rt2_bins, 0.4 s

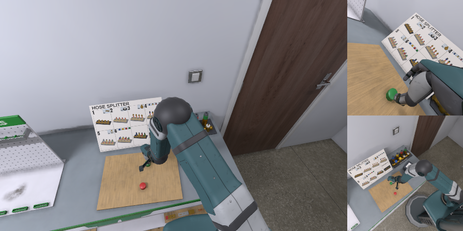R 496 316 84, 4 10 -99, 87 49 9, 27, tips 15 18 124, 15 76 125, 6 43 74. Base. Camera 20 171 928, 69 -1 -72, -2 -100 0

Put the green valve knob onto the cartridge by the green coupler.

0 128 126 92 128 128 128 182 128 128 128 128 128 128 128 128 128 128 128 128
